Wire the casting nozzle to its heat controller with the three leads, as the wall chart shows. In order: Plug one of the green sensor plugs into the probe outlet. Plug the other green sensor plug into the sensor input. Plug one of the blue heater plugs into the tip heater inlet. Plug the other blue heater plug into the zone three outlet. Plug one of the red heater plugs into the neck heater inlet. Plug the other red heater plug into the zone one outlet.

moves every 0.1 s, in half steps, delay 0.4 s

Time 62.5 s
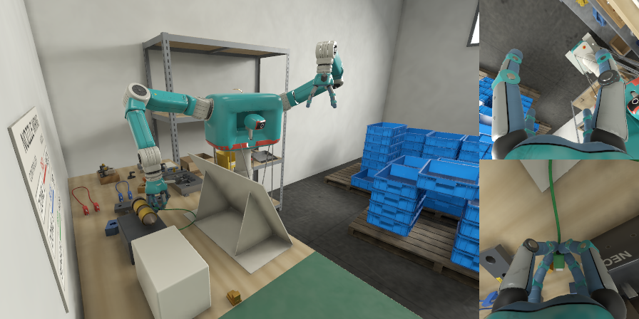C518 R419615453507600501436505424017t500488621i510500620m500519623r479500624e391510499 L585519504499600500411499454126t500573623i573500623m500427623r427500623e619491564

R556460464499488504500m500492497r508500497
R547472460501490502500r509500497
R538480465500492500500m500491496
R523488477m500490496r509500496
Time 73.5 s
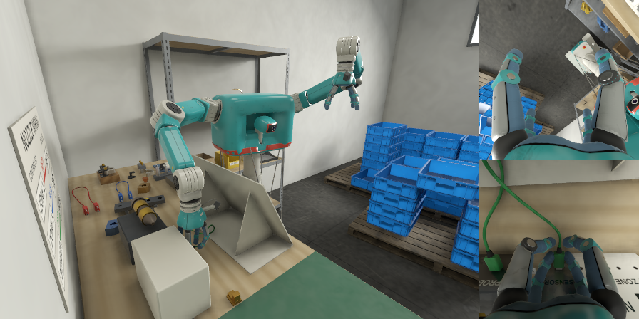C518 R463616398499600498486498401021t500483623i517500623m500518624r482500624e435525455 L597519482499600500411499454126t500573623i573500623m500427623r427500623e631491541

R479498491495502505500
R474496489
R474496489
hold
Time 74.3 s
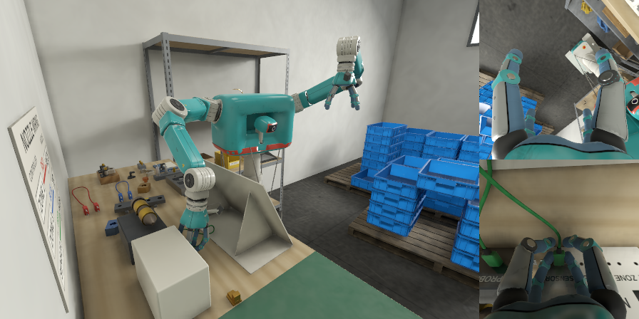C518 R461616397485598488488486402021t500483623i517500623m500518623r482500623e437523454 L598519482499600500411499454126t500573623i573500623m500427623r427500623e631491541

Rr533500476
hold
hold
R475498491
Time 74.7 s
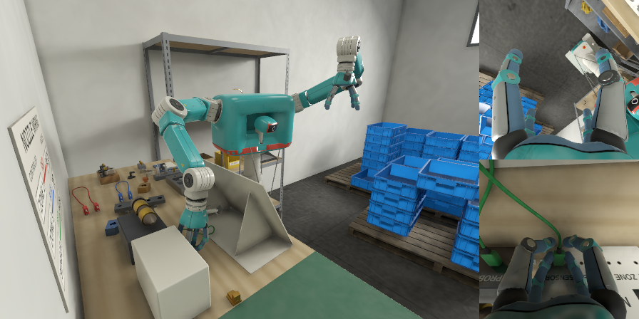C518 R461616397486598488488486402021t500483623i517500623m500518623r482500623e436523454 L598519482499600500411499454126t500573623i573500623m500427623r427500623e631491541

R473498491
hold
hold
R487498497
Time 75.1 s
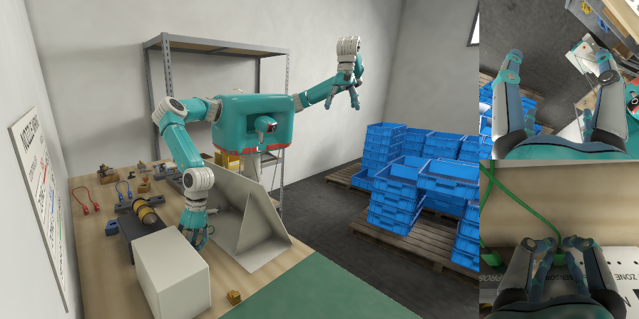C518 R461616397486598488488486402021t500483623i517500623m500518623r482500623e437523454 L598519482499600500411499454126t500573623i573500623m500427623r427500623e631491541

R499498502
R501498502
hold
R501496502
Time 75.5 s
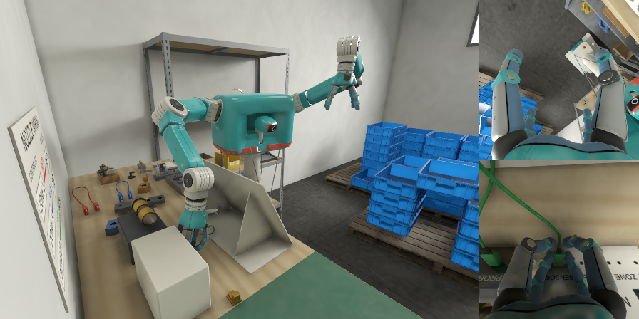C518 R461616397486598488488486402021t500483623i517500623m500518623r482500623e436523454 L598519482499600500411499454126t500573623i573500623m500427623r427500623e631491541

hold
Rt500496500i504500500m500470478r530500478
R498498501t500488500i512500500m500479482r521500482
Rt500480500i520500500m500489487r511500487
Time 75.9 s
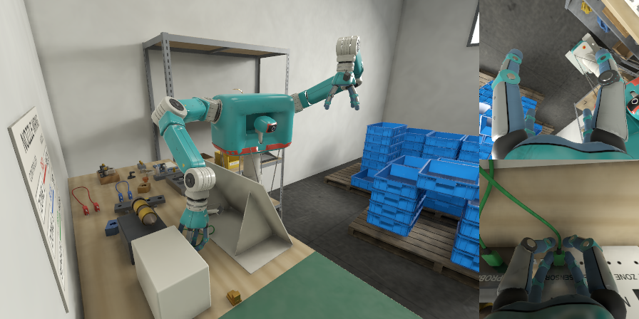C518 R461616397484598487487485402021t500483623i517500623m500518623r482500623e437522454 L597519482499600500411499454126t500573623i573500623m500427623r427500623e631491541

Rt500481500i520500500m500495491r505500491
Rt500500499i501500500m500486490r514500490
Rt500503500i499500500m500491494r509500494
R501490502t500505500m500493496r507500496
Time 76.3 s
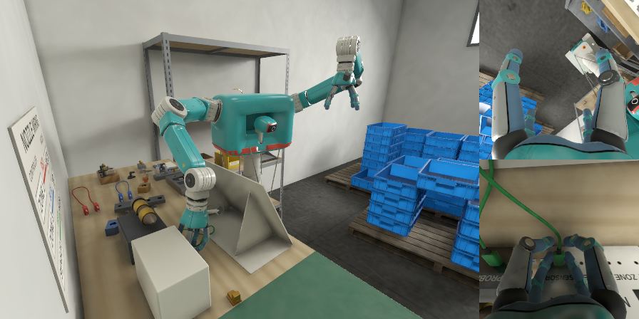C518 R461616397484598487487485402026t500479624i520500623m500518623r482500623e437523454 L597519482499600500411499454126t500573623i573500623m500427623r427500623e631491541

Rm500495498r505500497
Rm500497499r503500498
Rm500499501r502500500
Rm500500502r500500501
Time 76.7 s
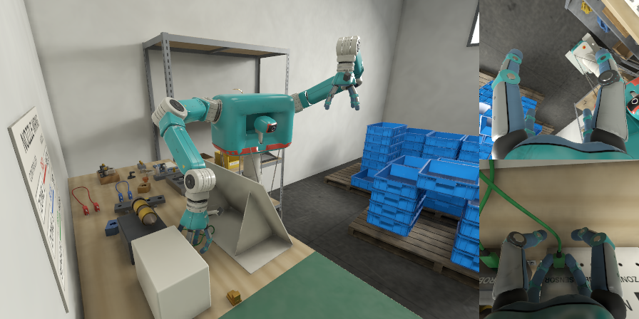C518 R461617397484598487487485402037t500469623i532500624m500520618r480500618e437523454 L597519481499600500411499454126t500573623i573500623m500427623r427500623e631491541

Rt500497500i503500500m500505502r495500502
Rm500508502r492500502
R501498504m500510502r491500502
Rt500498500m500510503r491500503
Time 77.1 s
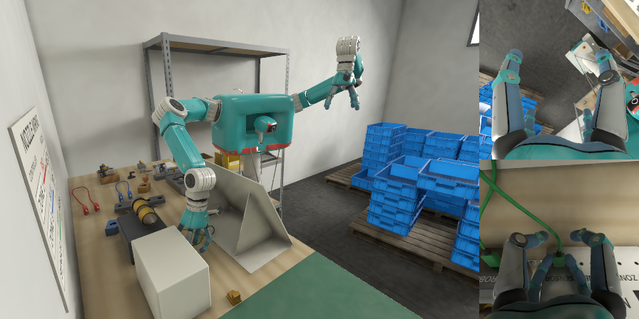C518 R461617397484598487487485402037t500469624i531500623m500520619r480500619e437523454 L597519482499600500411499454126t500573623i573500623m500427623r427500623e631491541

Rr493500502
Rm500505501
hold
R503496503t500501500i499500500m500499500r500500501
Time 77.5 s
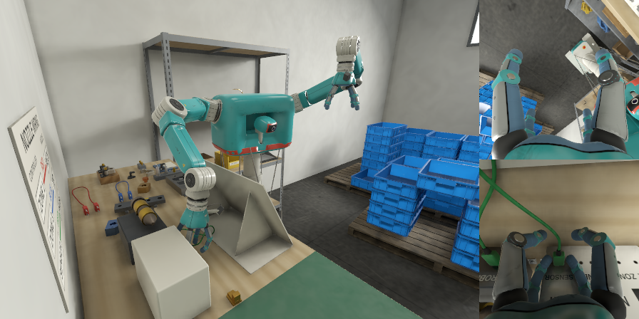C518 R462616397484598487487485402047t500466624i534500624m500527621r473500621e437522454 L597519482499600500411499454126t500573623i573500623m500427623r427500623e631491541

R513482511t500508498i489500497m500489497r510500498
R522464521t500504500i497500500m500497500r503500500e502466501
R520448528t500510497i487500496m500488497r512500496e491456507
R510440535501502498500t500500501i501500500m500501501r500500501e477454513
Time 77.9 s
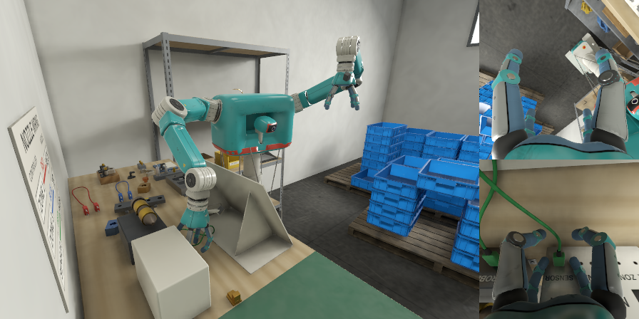C518 R462616397484598487487485402055t500465624i534500624m500534623r466500623e437522454 L597519482499600500411499454126t500573623i573500623m500427623r427500623e631491541

R484444546509514487500t500498501i503500501m500503501r497500501
R459456555516524477500t500496501
R454468552516524477500
R462476542512518482500
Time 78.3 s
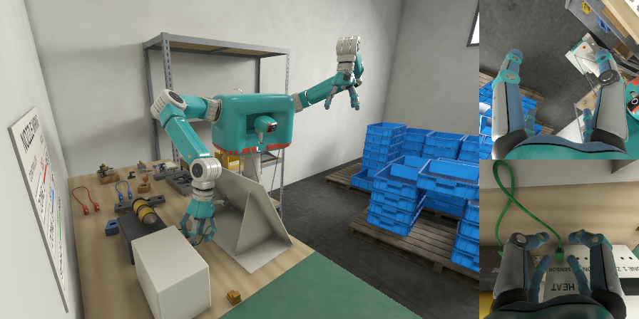C518 R466608401484598487487485402039t500473622i526500622m500526622r474500621e437516455 L597519482499600500411499454126t500573623i573500623m500427623r427500623e631491541

R480486524507510490500
hold
hold
hold
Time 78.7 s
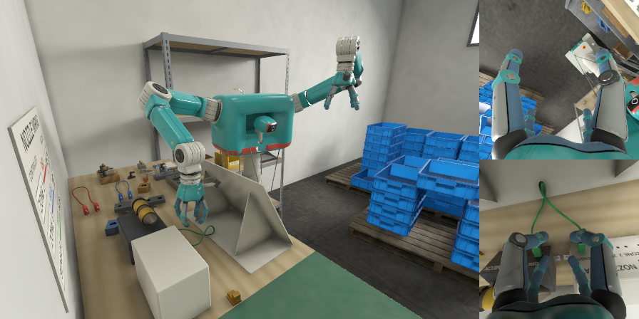C518 R459600412497600498472497404047t500470623i530500623m500530623r470500623e423510462 L597519482499600500411499454126t500573623i573500623m500427623r427500623e631491541

B499500500
B491500497
B477500491
B463500485
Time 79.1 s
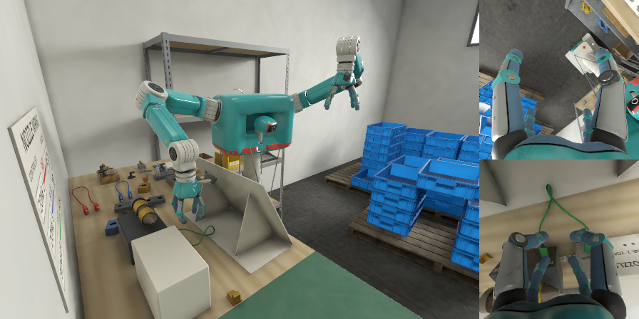C518 R457599413500600500469500405047t500470623i530500623m500530623r470500623e419509464 L597519482499600500411499454126t500573623i573500623m500427623r427500623e631491541

B452500481
B446500478
R499498502 B448500476
L499500498 B455499477
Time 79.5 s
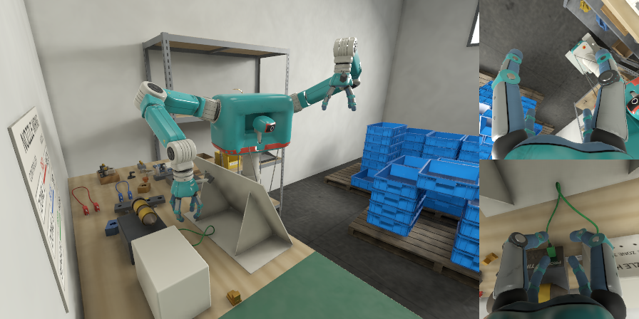C518 R453600420500600501468500405047t500470623i530500623m500530623r470500623e416509469 L594520485499600500410499456126t500573623i573500623m500427623r427500623e629491545

L501500496 B466499479
B482498483
R503498495
hold
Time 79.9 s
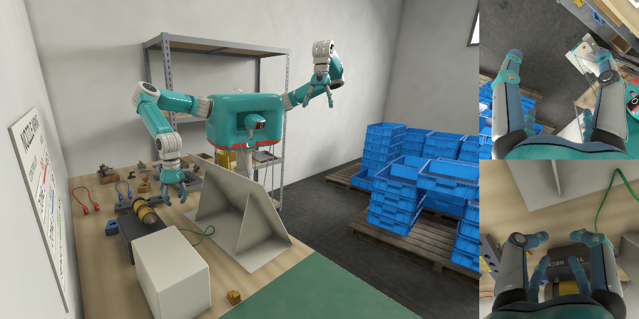C518 R436599444500600500463500407047t500470623i530500623m500530623r470500623e403509493 L580519504499600500409499460126t500573623i573500623m500427623r427500623e619491559

hold
hold
hold
R499498502
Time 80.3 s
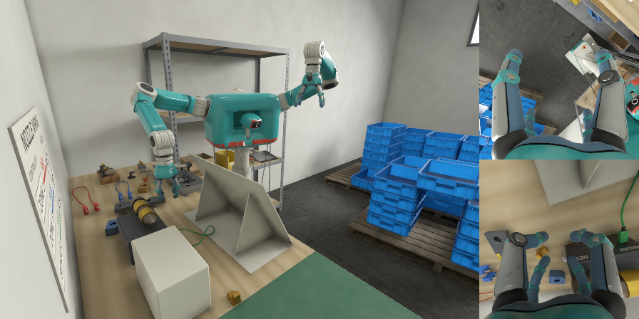C518 R429599451500600500461500408047t500470623i530500623m500530623r470500623e396509505 L575519507499600500407499462126t500573623i573500623m500427623r427500623e614491564

hold
hold
hold
R475494523500482500500 B500500500
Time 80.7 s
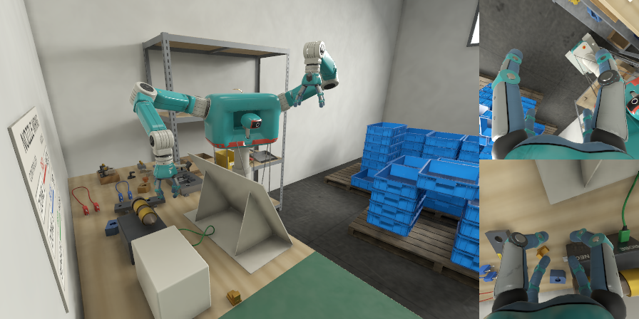C518 R429599452500600500460500408047t500470623i530500623m500530623r470500623e395509506 L574519507499600500407499463126t500573623i573500623m500427623r427500623e614491563

R452494543500464500500
R433492558500452500500
R426492562499446498500
R422494561500444500500
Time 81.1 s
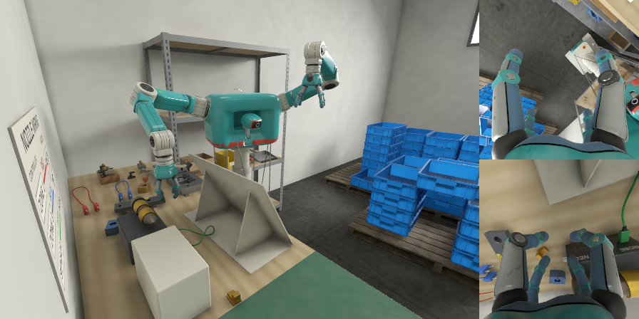C518 R429599452500600500462500408047t500470623i530500623m500530623r470500623e395509505 L574519507499600500407499463126t500573623i573500623m500427623r427500623e614491563

R421500559500444500500
R419504554500442500500
R415508551500442500500
R414510549500442500500
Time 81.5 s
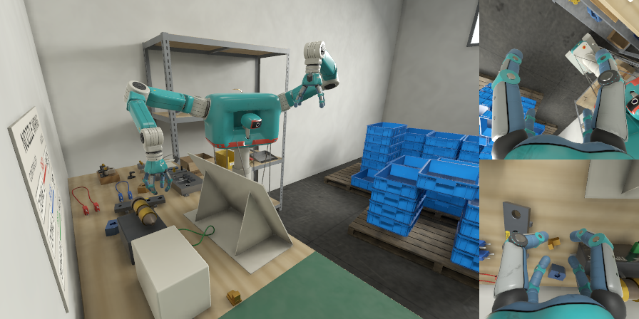C518 R414598464500600500497500400047t500470623i530500623m500530623r470500623e384508516 L574519507499600500407499463126t500573623i573500623m500427623r427500623e614491563

R416512548500442500500
R415514546500442500500
R415516546500442500500
R417518546498442501500
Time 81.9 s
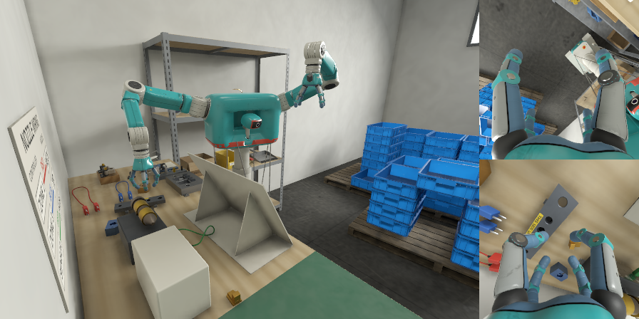C518 R396600475500600500538500408047t500470623i530500623m500530623r470500623e375506531 L574519507499600500407499463126t500573623i573500623m500427623r427500623e614491563

R420524547500442500500
R422530547500444500500
R424534546501444502500
R431532542499450502500
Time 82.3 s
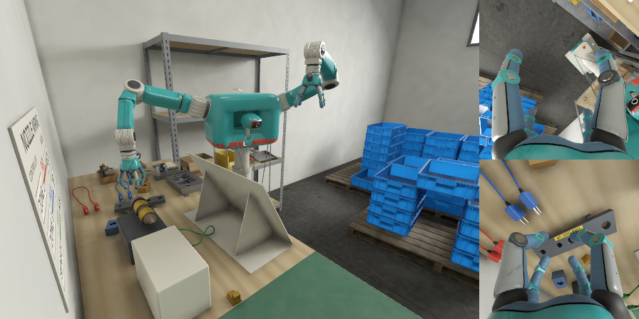C518 R378603485501600500573500432047t500470623i530500623m500530623r470500623e370505541 L574519507499600500407499463126t500573623i573500623m500427623r427500623e614491563

R447526533498460501500
R470514519500476500500
hold
hold
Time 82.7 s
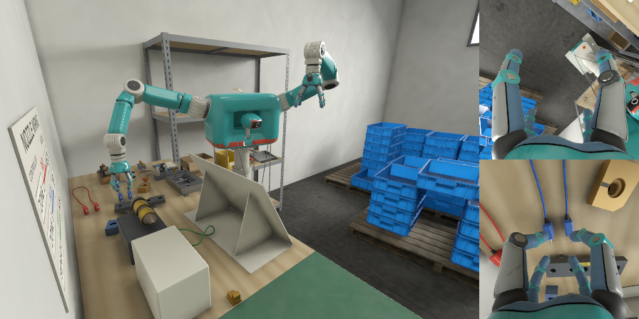C518 R362610495500600500594500466047t500470623i530500623m500530623r470500623e369505546 L574519507499600500407499463126t500573623i573500623m500427623r427500623e614491563

hold
hold
hold
hold
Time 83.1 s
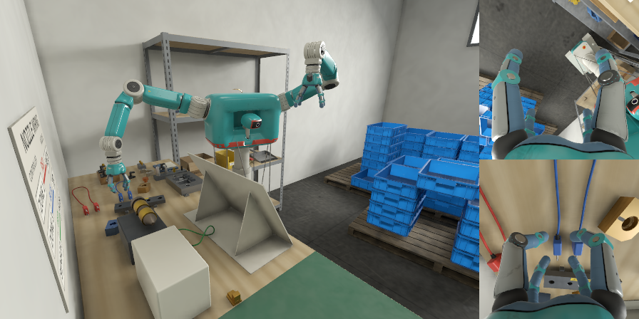C518 R356613498500600500598500480047t500470623i530500623m500530623r470500623e369505545 L574519507499600500407499463126t500573623i573500623m500427623r427500623e614491563

hold
R501498502
hold
hold
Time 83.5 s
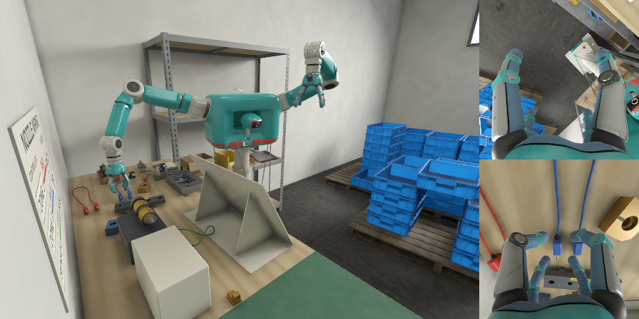C518 R356613498500600500598500480047t500470623i530500623m500530623r470500623e369505545 L574519507499600500407499463126t500573623i573500623m500427623r427500623e614491563

R500498500
hold
R495504504t500502499i496500499m500496499r504500499
R486516510t500506498i490500497m500490497r510500497
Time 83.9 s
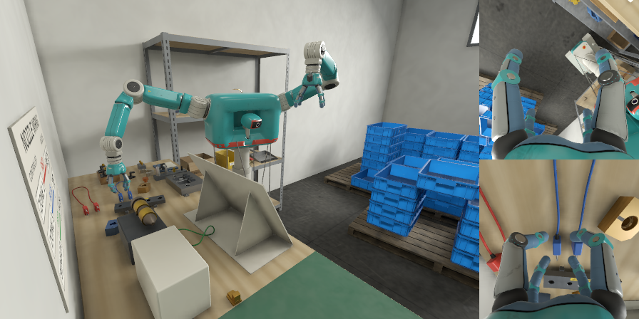C518 R357613498500600500598500480047t500470623i530500623m500530623r470500623e369505545 L574519507499600500407499463126t500573623i573500623m500427623r427500623e614491563

R485526513t500502500i496500499m500496499r504500499
R491530507t500499501i502500501m500502501r498500501
R496524501
R498516499
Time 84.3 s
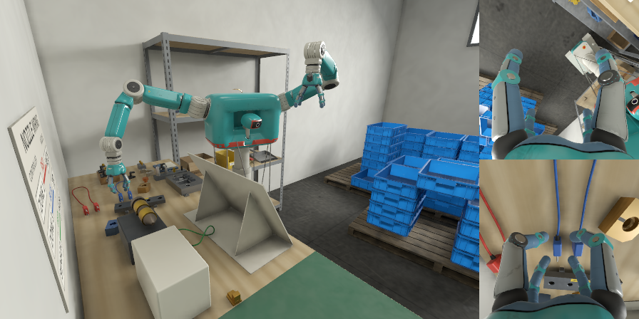C518 R356614499500600500598500480045t500471622i529500623m500529623r471500623e369506545 L574519507499600500407499463126t500573623i573500623m500427623r427500623e614491563

R495506497
R488498495
R483490492
R483488490
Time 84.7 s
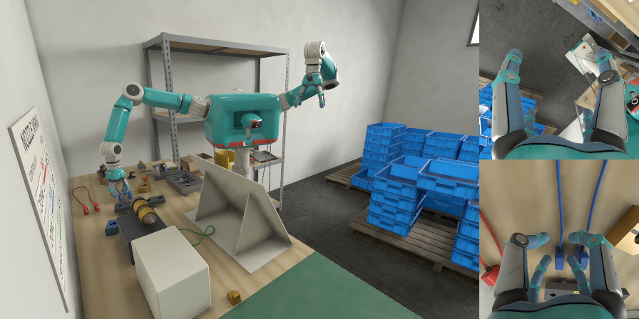C518 R354620500500600500598500480043t500471623i528500623m500528623r472500623e370508540 L574519507499600500407499463126t500573623i573500623m500427623r427500623e614491563

R485490490
R482492488
R482494488
R482496488
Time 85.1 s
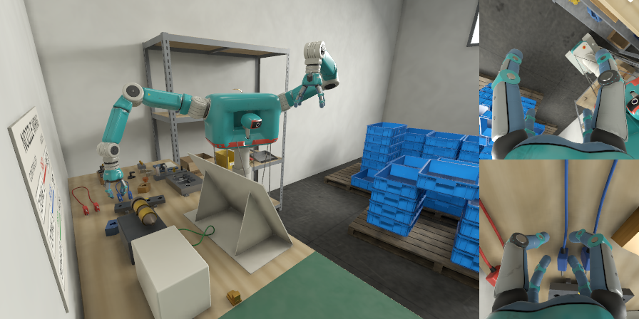C518 R351620498500600500598500480044t500471623i529500623m500529623r471500623e370509538 L574519507499600500407499463126t500573623i573500623m500427623r427500623e614491563

R483500490
R485504492
R493492506t500492500i509500500m500509500r491500500
R508470527t500489500i511500500m500511500r489500500
